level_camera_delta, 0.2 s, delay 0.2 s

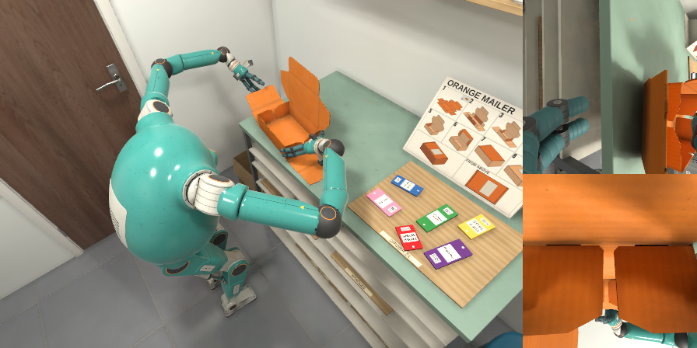R 48 931 954, -43 52 74, -86 3 -51, 126, tips 0 -94 133, 12 88 138, -12 90 135. L -126 919 1335, 65 62 -43, 32 -74 -59, 95, tips 0 85 140, 12 -27 147, -12 -28 147. Base. Camera 979, -9 75 65, 99 12 0

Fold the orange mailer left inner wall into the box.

R500500500500500500500t500502501i500500500m500501500 L500500500500500500466t500463506i500500500 B500500500
